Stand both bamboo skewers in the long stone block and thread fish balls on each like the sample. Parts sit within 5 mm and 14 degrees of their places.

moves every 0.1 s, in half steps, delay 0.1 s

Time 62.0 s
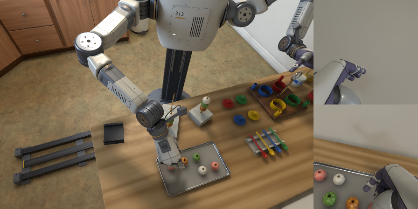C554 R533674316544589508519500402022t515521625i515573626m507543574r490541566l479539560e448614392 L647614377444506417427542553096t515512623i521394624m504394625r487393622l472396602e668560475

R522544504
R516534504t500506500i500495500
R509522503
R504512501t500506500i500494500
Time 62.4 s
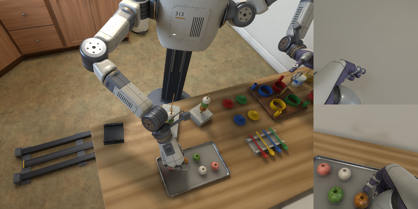C554 R536681317544589508519500402016t515525625i515570626m507543574r490541566l479539560e451618391 L647614377444506417427542553096t515512623i521394624m504394625r487393622l472396602e668560475

R502506499t500502500i500494500
Rt500504499i500496499l500500499
Rt500506498i500495498m500500497r500500497l500500497
Rt500507498l501500497
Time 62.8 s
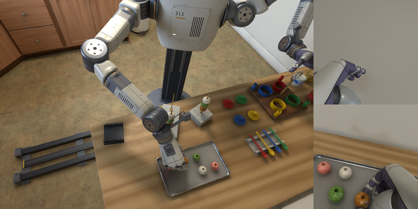C554 R537682317544589508519500402014t515526625i515568625m507543573r490541565l479539559e451619391 L647614377444506417427542553096t515512623i521394624m504394625r487393622l472396602e668560475

Rt500508499i501493499m500500497r500500497
R501482502500502500500m500500497r500500497l501501497
R499454504500506500500t500507499m500500497
R496422516500514500500
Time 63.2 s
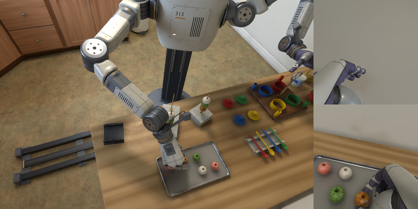C554 R537680317544589508518500402013t515527625i515567626m507543569r490541561l479539556e451618391 L647614377444506417427542553096t515512623i521394624m504394625r487393622l472396602e668560475

R490404536501524502500m500501498r500501498l500501499
R486398557501532502500
R483400568501538504500
R482406572503540503500
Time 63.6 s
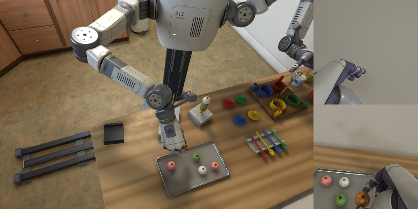C554 R534659327544590498496500400013t515527625i515567626m507544567r490541559l479541554e443606395 L647614377444506417427542553096t515512623i521394624m504394625r487393622l472396602e668560475

R481408577502540501500e479438519
R481416581501540502500
R478426588501540504500
R477444597503542503500
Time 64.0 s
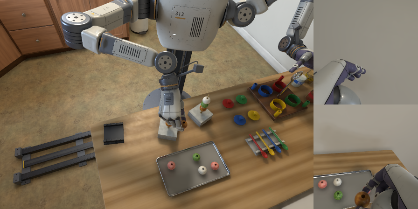C554 R530642342541590486468500405013t515527625i515567626m507544567r490541559l479541554e439595398 L647614377444506417427542553096t515512623i521394624m504394625r487393622l472396602e668560475

R475462604503542503500
R473482611503540503500
R472496615503538503500
R475504604503536503500
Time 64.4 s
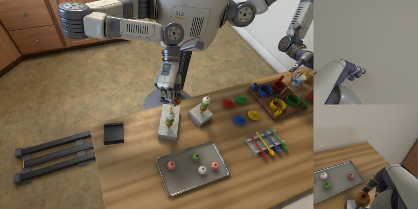C554 R525637363534591476443500418013t515527625i515567626m507544567r490541559l479541554e440588399 L647614377444506417427542553096t515512623i521394624m504394625r487393622l472396602e668560475

R479504584503528503500e527472492
R487504554503518503500e522470496
R494504527e515476500
hold
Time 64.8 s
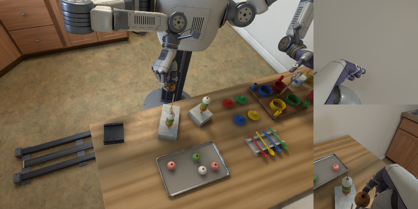C554 R521637375529591472432499427013t515527625i515567626m507544567r490541559l479541554e444583398 L647614377444506417427542553096t515512623i521394624m504394625r487393622l472396602e668560475

hold
hold
R510504493497500497500
R519508488494500495500
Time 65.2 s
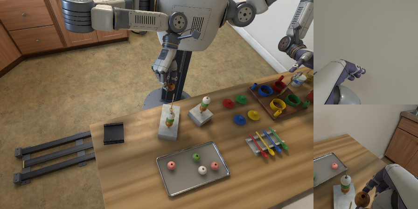C554 R522637375530591472432500427013t515527625i515567626m507544567r490541559l479541554e444583398 L647614377444506417427542553096t515512623i521394624m504394625r487393622l472396602e668560475

R521512485494500493500
R515514487
R508516493497502497500
R503518497
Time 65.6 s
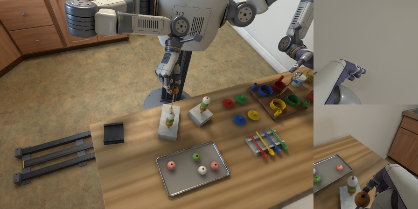C554 R525640372533589469432500427013t515527625i515567626m507544567r490541559l479541554e447586396 L647614377444506417427542553096t515512623i521394624m504394625r487393622l472396602e668560475

R501526502
R501534502
R501550502
R500564500
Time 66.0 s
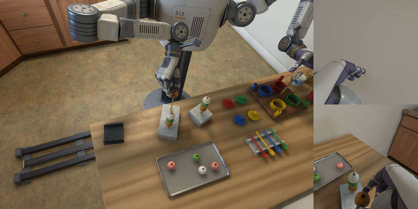C554 R525645373533589468431499427013t515527625i515567626m507544567r490541559l479541554e448588394 L647614377444506417427542553096t515512623i521394624m504394625r487393622l472396602e668560475

R500578500
R500582500
R501570502
R501552502
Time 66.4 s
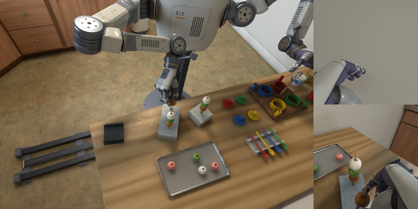C554 R526662373533589468431499427013t515527625i515567626m507544567r490541559l479541554e450599391 L647614377444506417427542553096t515512623i521394624m504394625r487393622l472396602e668560475

R500532500
R500522500
R498514501
hold
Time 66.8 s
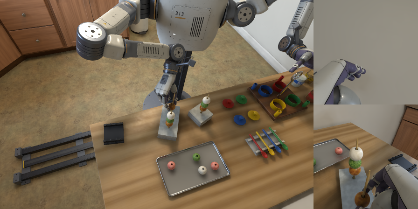C554 R525668373533589468431499427013t515527625i515567626m507544567r490541559l479541554e451603390 L647614377444506417427542553096t515512623i521394624m504394625r487393622l472396602e668560475

R500502500
hold
hold
hold
R500498500t500503499i500496499
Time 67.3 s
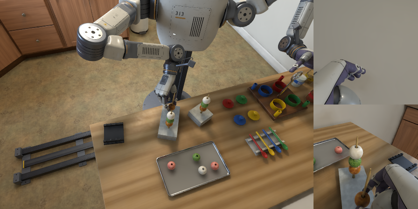C554 R525668373533589468431499427013t515527625i515567626m507544567r490541559l479541554e451603390 L647614377444506417427542553096t515512623i521394624m504394625r487393622l472396602e668560475

Rt500499500i500499500
R500496500t500498500i500502500
R500492500t500496500i500505500
R500468500t500494500i500507500m500500502r500500502l500499501
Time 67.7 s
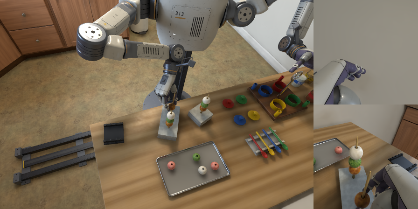C554 R526667373533589468431499427017t515525625i515570626m507544567r490541559l479541554e451603390 L647614377444506417427542553096t515512623i521394624m504394625r487393622l472396602e668560475

R499440498t500495500i500504500m500499504l500498503
R499408498t500498500i500501500m500499505
R500392500m499500505r500500502l501499503
R503380495500498500500r500500502
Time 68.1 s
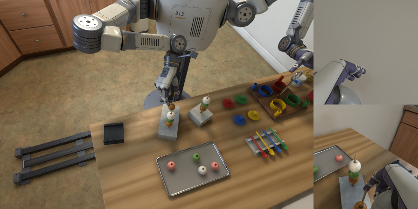C554 R525654373533589468431499427023t515520625i515574626m507543571r490541561l478539557e449596392 L647614377444506417427542553096t515512623i521394624m504394625r487393622l472396602e668560475

R507388483r500500502e491426526
R520418450500496500500m500500501r500500502l500500501e500452515
R533454417500494500500l500500501
R541494394502492501500r500500502
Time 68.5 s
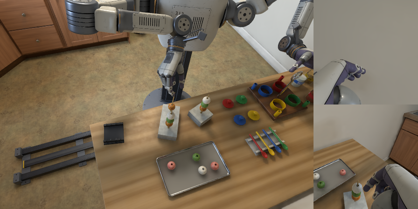C554 R529634364533589469433499426023t515521625i515574626m506543574r490541564l479538559e448583396 L647614377444506417427542553096t515512623i521394624m504394625r487393622l472396602e668560475

R542520391500492500500r500499501
R540550398500492500500r500499501
R534570411500492500500
R529588422500492500500
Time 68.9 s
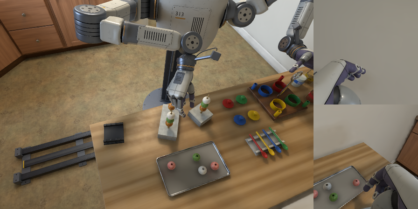C554 R537641344535590473437500422023t515521625i515574626m506543574r490540566l479538559e455589391 L647614377444506417427542553096t515512623i521394624m504394625r487393622l472396602e668560475

R525600432498492499500
R525604438498492499500
R523602443500492500500
R521586452500494500500
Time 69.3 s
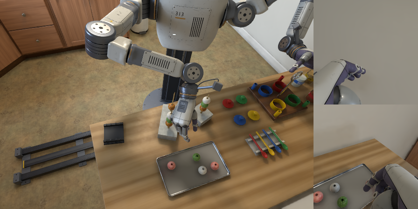C554 R542660330536590475442501419023t515521625i515574626m506543574r490540566l479538559e461601386 L647614377444506417427542553096t515512623i521394624m504394625r487393622l472396602e668560475

R514566464498496501500
R509538481
hold
hold
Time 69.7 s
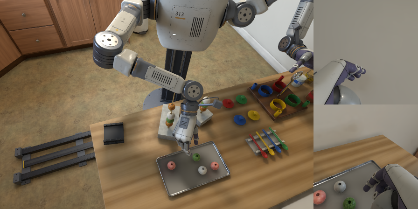C554 R544669325536590475444500417023t515521625i515574626m506543574r490540566l479538559e465606385 L647614377444506417427542553096t515512623i521394624m504394625r487393622l472396602e668560475

hold
R505516496
R514532490
R519544486
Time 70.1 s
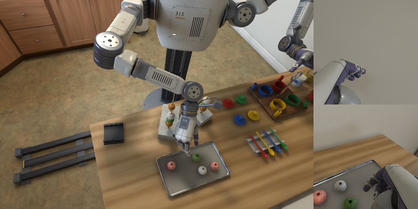C554 R545672325536590475443500418023t515521625i515574626m506543574r490540566l479538559e466608385 L647614377444506417427542553096t515512623i521394624m504394625r487393622l472396602e668560475

R521546485
R519544488
R516534491t500506500i500493500
R509522495
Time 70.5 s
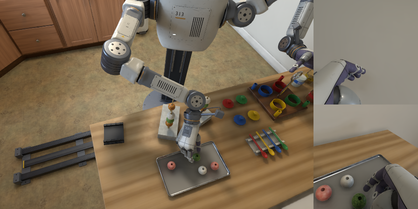C554 R549681322536590475443500418021t515522625i515572626m506543574r490540566l479538559e472614384 L647614377444506417427542553096t515512623i521394624m504394625r487393622l472396602e668560475

R505512496499500498500t500506500i500493500
Rt500501499i500497499
Rt500505498i500494498m500500499r500500499l500501500
Rt500506498i500493498m500500497r500500497l500501498
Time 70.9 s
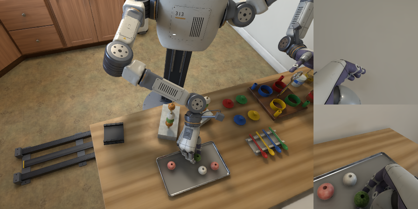C554 R550682322537589475444500417015t515525624i515567625m506543574r490540566l479539559e472615384 L647614377444506417427542553096t515512623i521394624m504394625r487393622l472396602e668560475

Rt501507499l501500497
R500500500m500500497r500500497l501500497
R498484501500498500500i501495499m500500497r500500497l500500498
R499456502500496500500t500506499m500500497l500501498
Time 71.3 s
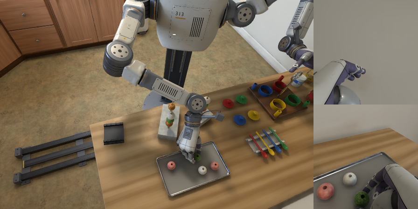C554 R550682322537589475444500417014t515526624i515567625m506544570r490540562l479539556e472615384 L647614377444506417427542553096t515512623i521394624m504394625r487393622l472396602e668560475

R493424511501492502500
R483406528501488502500m500500498r499501498l500501499
R473400544501484502500
R468402553501480502500
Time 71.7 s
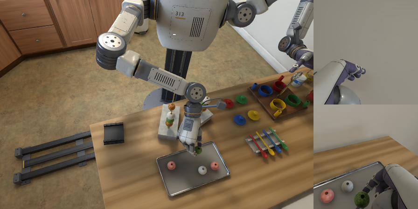C554 R547664327538590478450500413014t515526624i515567625m506544567r490541559l478540554e464604385 L647614377444506417427542553096t515512623i521394624m504394625r487393622l472396602e668560475

R465406557502478501500e432432531
R463408559502478501500
R461414564501478502500
R455424574501476504500
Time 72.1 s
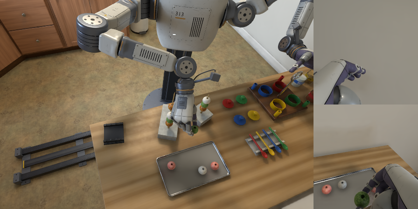C554 R540646339540590484464499407014t515526624i515567625m506544567r490541559l478540554e450591392 L647614377444506417427542553096t515512623i521394624m504394625r487393622l472396602e668560475

R450442584503476503500
R446460591502476501500
R445480594502478501500
R443494596501478502500
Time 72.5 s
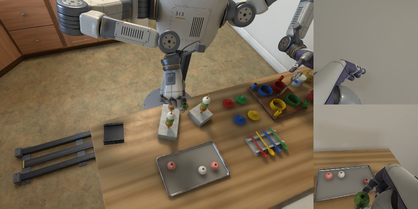C554 R530637355540591490477500403014t515526624i515567625m506544567r490541559l478540554e438587401 L647614377444506418427542553096t515512623i521394624m504394625r487393622l472396602e668560475

R449502586501480502500
R458504569502484501500e445506558
R473504544502490501500e466500539
R489502520
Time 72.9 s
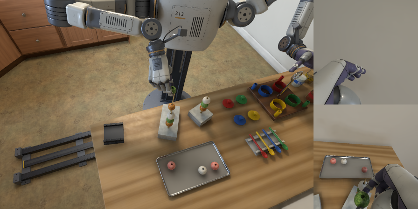C554 R521637372540591496490500401014t515526624i515567625m506544567r490541559l478540554e422588416 L647614377444506417427542553096t515512623i521394624m504394625r487393622l472396602e668560475

hold
hold
hold
R511504501503500495500
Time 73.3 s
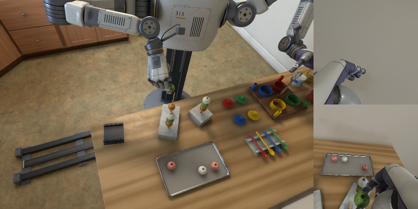C554 R520637372540592496490500400014t515526624i515567625m506544567r490541559l478540554e422588417 L647614377444506417427542553096t515512623i521394624m504394625r487393622l472396602e668560475

R522510504503500491500
R525514505502500491500
R520512504500500494500
R511514501501500496500
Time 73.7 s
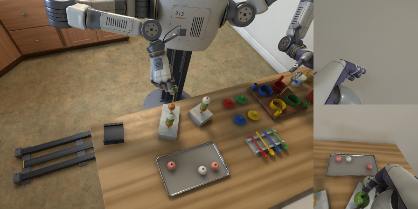C554 R525639373545589498490502400014t515526624i515567625m506544567r490541559l478540554e423590414 L647614377444506417427542553096t515512623i521394624m504394625r487393622l472396602e668560475

R504518501
R500524500
R498528499
R496536493
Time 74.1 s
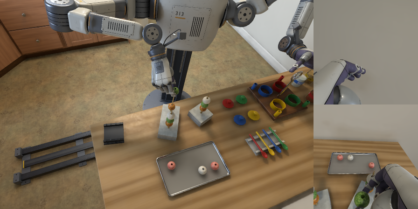C554 R525644373546589498491502400014t515526624i515567625m506544567r490541559l478540554e423593413 L647614377444506417427542553096t515512623i521394624m504394625r487393622l472396602e668560475

R495546491
R498554492
R499558496
R500550500e502524493
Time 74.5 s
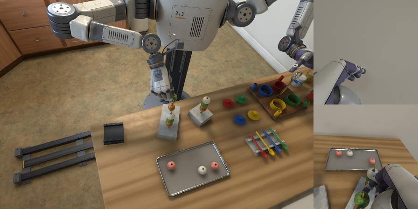C554 R525654372546589498491503400014t515526624i515567625m506544567r490541559l478540554e423600412 L647614377444506417427542553096t515512623i521394624m504394625r487393622l472396602e668560475

R500538500
R500526500
R500520500
R500512500
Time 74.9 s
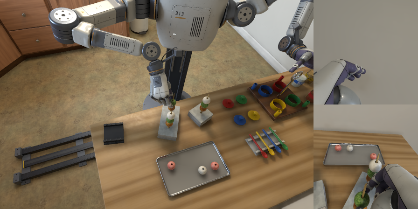C554 R525660372546589498491503400014t515526624i515567625m506544567r490541559l478540554e424602411 L647614377444506417427542553096t515512623i521394624m504394625r487393622l472396602e668560475

R500506500
R500502500
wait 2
Rt500503499i500497499
R500498500t499500500i500499500
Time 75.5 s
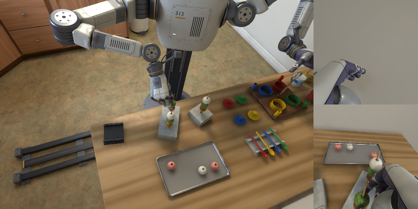C554 R525661372546589498491502400014t515526624i515567625m506544567r490541559l478540554e424604411 L647614377444506417427542553096t515512623i521394624m504394625r487393622l472396602e668560475

R500496500t500498500i500502500
R500492500t500496500i500504500
R500470500t500495500i500505500
R500444500500498500500m500500501r500500501l500500501
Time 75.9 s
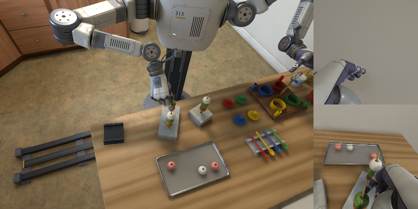C554 R525659372546589498491502400020t514522624i515571625m506544567r490541559l478540554e424602411 L647614377444506417427542553096t515512623i521394624m504394625r487393622l472396602e668560475

R501416496500496500500t501498500m500500504r500499503l500499502
R504404486498496501500i500501500m500500505r500498503l501498503
R516424456498496501500m500500505r500499503l501499504e517450493
R529460424500494500500m500500502l501499502e533470471
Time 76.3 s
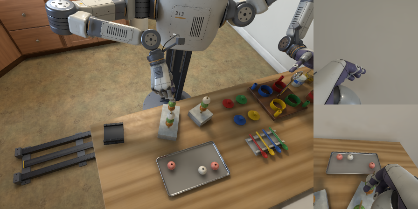C554 R526642368545589498493501400023t515520624i515573625m506543572r490539563l479539557e424592412 L647614377444506417427542553096t515512623i521394624m504394625r487393622l472396602e668560475

R537502401500494500500t500501500m500500502r500500502l500500502e543494456
R536528397499494498500r500500502
R535546400498494499500
R534552404r500501501
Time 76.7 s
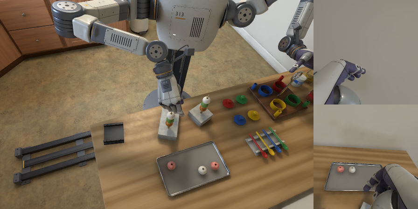C554 R533645348546589501498502400022t515521624i515573625m506543574r490539565l478539559e434594403 L647614377444506417427542553096t515512623i521394624m504394625r487393622l472396602e668560475

R534556406498496501500r500501501
R534560404498496501500
R534560404498494501500
R534560404m500500501
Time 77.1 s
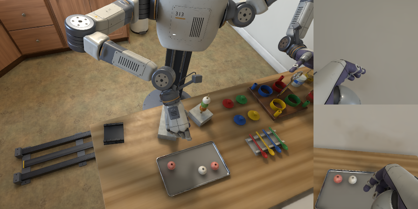C554 R539655332546589501501501400022t515521624i515573625m506543574r490540566l478539559e442599396 L647614377444506417427542553096t515512623i521394624m504394625r487393622l472396602e668560475

R534558406498496499500e572536462
R532556411498496499500e570534469
R526548425498496501500
R519536444
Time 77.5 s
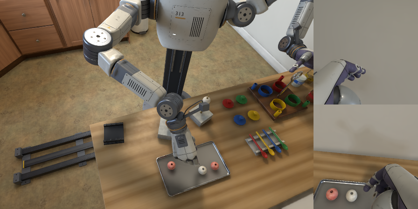C554 R545666313546589503504501400022t515521624i515573625m506543574r490540566l478539559e456606388 L647614377444506417427542553096t515512623i521394624m504394625r487393622l472396602e668560475

R510520470
hold
R500502500
hold
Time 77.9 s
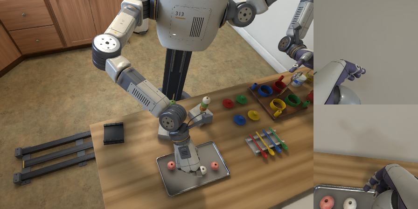C554 R547669308546589502505500400022t515521624i515573625m506543574r490540566l478539559e463610386 L647614377444506417427542553096t515512623i521394624m504394625r487393622l472396602e668560475

hold
R508516500
R515530502499498498500
R523544501
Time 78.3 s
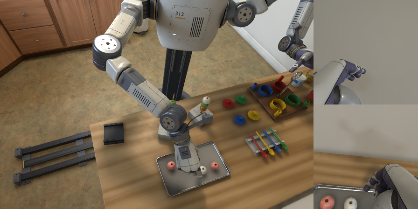C554 R549672308546589502505500400022t515521624i515573625m506543574r490540566l478539559e464611385 L647614377444506417427542553096t515512623i521394624m504394625r487393622l472396602e668560475

R523546501500500500500
R523544501
R517534501t500505500i500495500
R511522501
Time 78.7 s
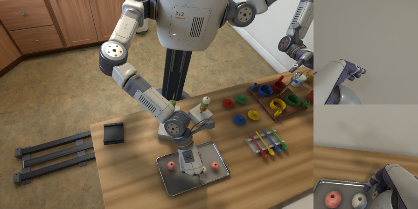C554 R553680308546589503505500400020t515522624i515572625m506543574r490540566l478539559e469616384 L647614377444506417427542553096t515512623i521394624m504394625r487393622l472396602e668560475

R506512500i500495500
R504506501t500504500i500495500
Rt500504500i500495500
Rt500502499i500497499m500500499
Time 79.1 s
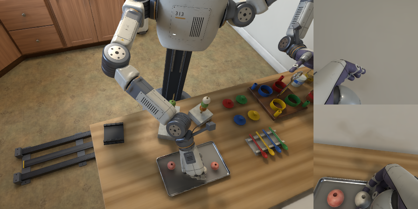C554 R554682308546589502505500400014t515526625i515568626m506543574r490540566l478539559e470617384 L647614377444506417427542553096t515512623i521394624m504394625r487393622l472396602e668560475

Rt500505498i501495498m500500497r500500497l501501498
Rt500505499
R499484502500498500500t500507499i500494499m500500497r500500497l501500497
R495454506500496500500i500494499m500500497r500500497l500500498
R487426521500492500500m500500497l500500498
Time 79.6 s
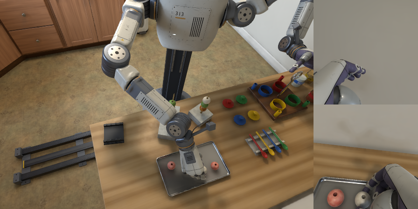C554 R554680309546589503506500400013t515527624i515567625m506543571r490540563l479539557e469615384 L647614377444506417427542553096t515512623i521394624m504394625r487393622l472396602e668560475

R474416545499486502500m500500497r500501497l500501498
R460418568499482502500
R453424581501480502500
R453432585501478502500m500501499r500501499l500500499
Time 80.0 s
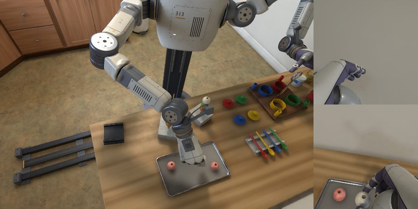C554 R548664319544590506515499401013t515527624i515567625m507543568r490541560l478540554e454605389 L647614377444506417427542553096t515512623i521394624m504394625r487393622l472396602e668560475

R451432588501476502500
R452432590501478502500e425456548
R453432587501478502500
R452436590501478502500
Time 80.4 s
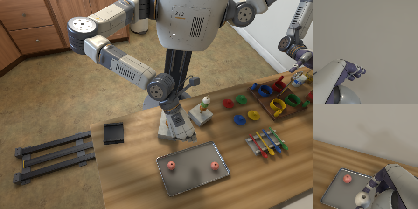C554 R539650336542590512529499404013t515527624i515567625m507544567r490542559l478540553e439596398 L647614377444506417427542553096t515512623i521394624m504394625r487393622l472396602e668560475

R450440592501476502500
R447450595501476502500
R446462598501476502500
R450478590501480502500e442498565
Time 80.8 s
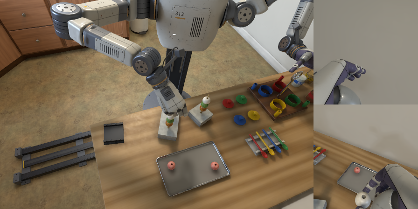C554 R528639355538591518544499410013t515527624i515567625m507544567r490542559l478540553e425594411 L647614377444506418427542553096t515512623i521394624m504394625r487393622l472396602e668560475

R459490573501484502500
R473500548502488501500
R488504522
hold
